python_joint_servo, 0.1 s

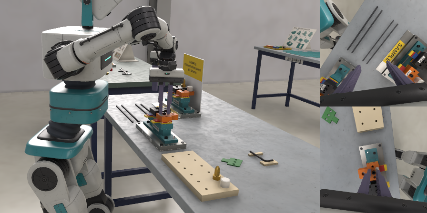R joints 119 14 -111 105 -65 71 163, 379 -18 124, 0 0 -100, -99 -15 0, 18. L joints 100 71 -83 130 -77 100 -137, 330 280 152, 0 0 -100, 30 95 0, 87. Torso joints 366. Base. Camera 455 -1417 546, -6 96 -28, 100 8 5
right.servo_j([2.080, 0.245, -1.941, 1.841, -1.134, 1.242, 2.851])
right.gripper.move(0.018)
left.servo_j([1.740, 1.238, -1.445, 2.273, -1.345, 1.749, -2.388])
left.gripper.move(0.087)
torso.move(0.366)
base.move(0.000, 0.000, 0.000)

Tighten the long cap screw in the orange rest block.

right.servo_j([2.041, 0.259, -1.900, 1.841, -1.170, 1.279, 2.541])
